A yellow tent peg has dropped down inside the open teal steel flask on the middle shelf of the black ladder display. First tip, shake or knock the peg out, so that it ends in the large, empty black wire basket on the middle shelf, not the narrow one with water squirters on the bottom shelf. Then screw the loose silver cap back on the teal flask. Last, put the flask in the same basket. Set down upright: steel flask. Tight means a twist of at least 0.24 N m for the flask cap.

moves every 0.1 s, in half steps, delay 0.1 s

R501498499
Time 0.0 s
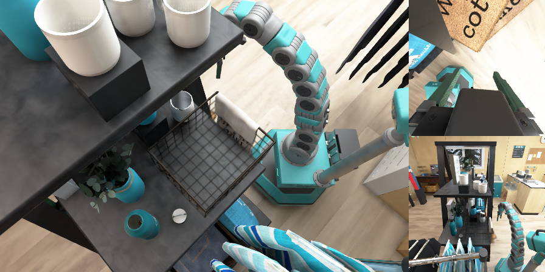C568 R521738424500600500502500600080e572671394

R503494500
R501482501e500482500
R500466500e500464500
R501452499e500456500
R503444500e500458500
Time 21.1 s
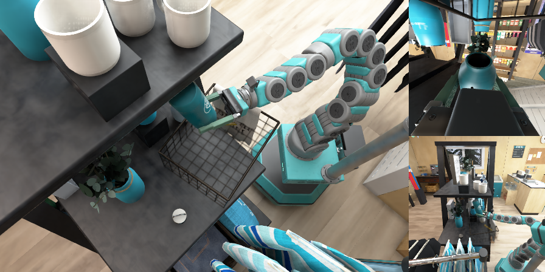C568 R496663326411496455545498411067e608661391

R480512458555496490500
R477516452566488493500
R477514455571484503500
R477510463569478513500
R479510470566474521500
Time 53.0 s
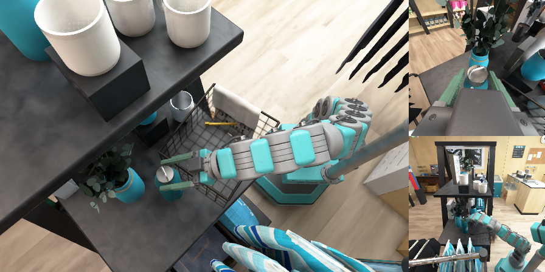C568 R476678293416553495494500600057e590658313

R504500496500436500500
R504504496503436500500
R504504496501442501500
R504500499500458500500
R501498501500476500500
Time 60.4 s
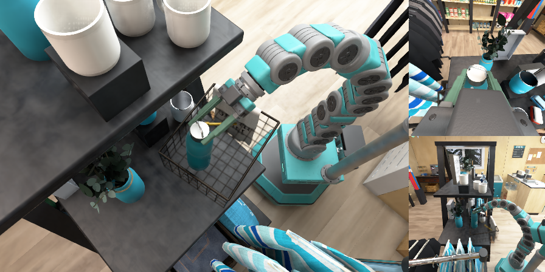C568 R499654311429552453444500583045e605638355

R501576513
R503564511
R501552507
R501534504
R501522501
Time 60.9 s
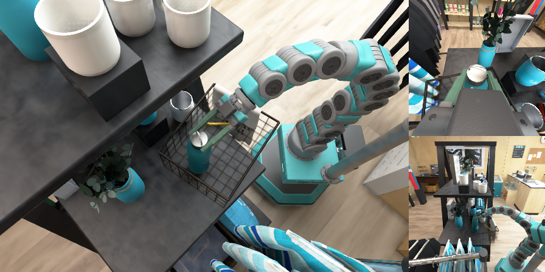C568 R499674314429553453444500583045e608642358

R501512501
R501506501
hold
hold
R501498501
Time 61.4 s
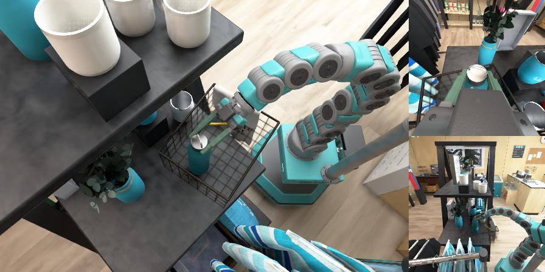C568 R499677314429553453444500583045e608643359

hold
R500498503
hold
hold
hold
R501498501500500500517
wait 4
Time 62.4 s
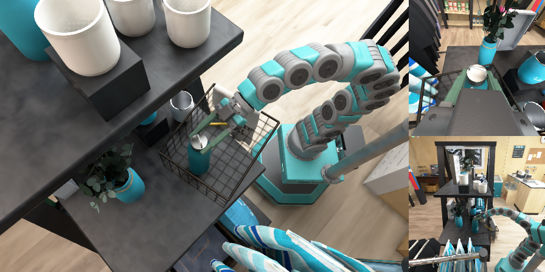C568 R499677314429553453444500583047e608643359

R500500503
R501498504500500500513
R506492506
R513484510
R520470514
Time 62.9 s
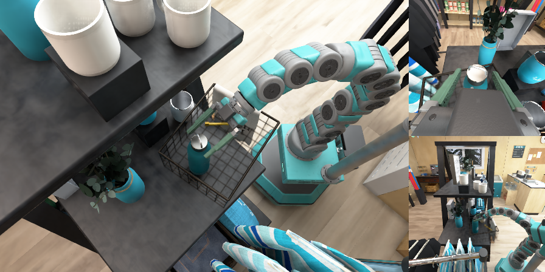C568 R499677314429553453444500583075e608643359

R527458518
R535448524
R538444527
R533448524
R525460520
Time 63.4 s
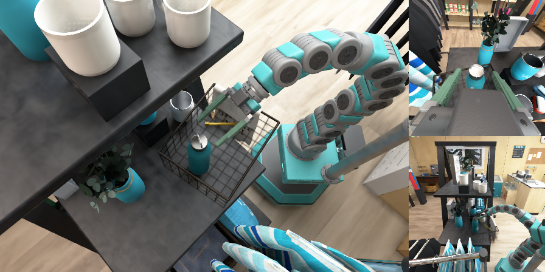C568 R507665319429553453445500583075e616640361

R517472514
R510482510
hold
hold
hold
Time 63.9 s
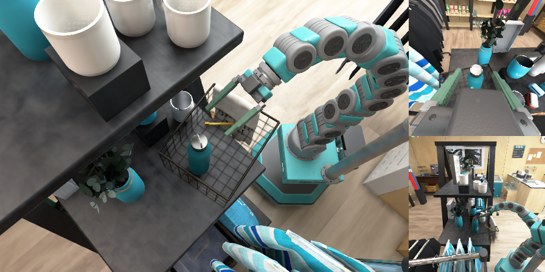C568 R512658322429553453444500583075e619639362

hold
hold
hold
hold
R497498503
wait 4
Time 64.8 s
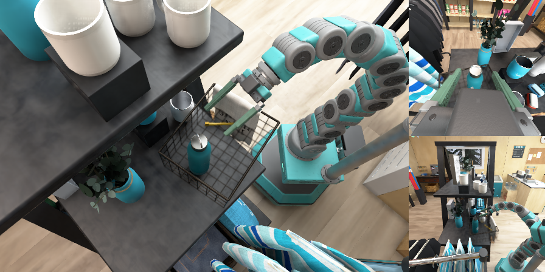C568 R511658322429553453444500583075e618639362

hold
hold
hold
hold
hold
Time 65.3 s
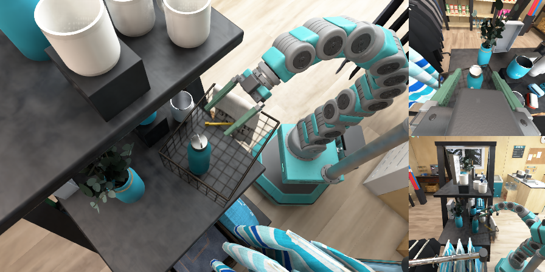C568 R511658322429553453444500583075e618639362

done
